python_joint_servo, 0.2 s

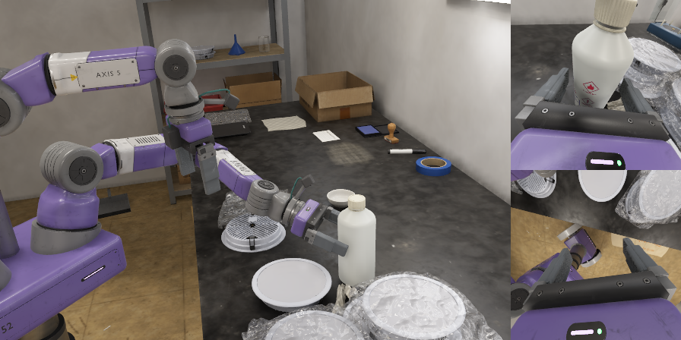R joints -52 53 -11 52 -1 86 156, 417 202 331, -1 9 -100, 93 -36 -4, 94. L joints -97 -77 -106 99 7 -28 81, 599 466 106, 94 17 -31, 17 -98 0, 94. Torso joints 214. Camera 1027 -397 699, -57 72 -40, 80 59 -8
right.servo_j([-0.912, 0.930, -0.195, 0.907, -0.024, 1.506, 2.724])
right.gripper.move(0.094)
left.servo_j([-1.696, -1.344, -1.851, 1.736, 0.116, -0.489, 1.421])
left.gripper.move(0.094)
torso.move(0.214)

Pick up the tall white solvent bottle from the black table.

right.servo_j([-0.933, 1.043, -0.210, 0.719, -0.042, 1.633, 2.764])
left.servo_j([-1.770, -1.335, -1.900, 1.639, 0.082, -0.456, 1.489])
